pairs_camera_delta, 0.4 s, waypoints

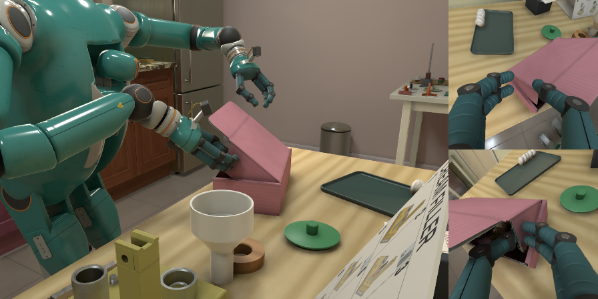R 11 21 881, 78 48 40, 11 51 -85, 0, tips 0 -9 146, 12 6 145, -12 7 146. L 100 -133 1106, 37 84 -40, -83 11 -55, 26, tips 0 22 146, 12 -21 147, -12 -21 147. Base. Camera 403, 0 -95 -30

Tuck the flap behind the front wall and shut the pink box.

R: position x=+0 y=+3 z=+1 rotation rx=-0.1 ry=-0.5 rz=+0.5 thumb thumb_x=+0 thumb_y=+16 thumb_z=-9 index index_x=+0 index_y=-3 index_z=+0 middle middle_x=+0 middle_y=-12 middle_z=-6 | L: position x=-6 y=-8 z=-85 rotation rx=+15.7 ry=+19.9 rz=+1.8 grip=+1 thumb thumb_x=+0 thumb_y=+0 thumb_z=+0 index index_x=+0 index_y=-1 index_z=+0 middle middle_x=+0 middle_y=+0 middle_z=+0
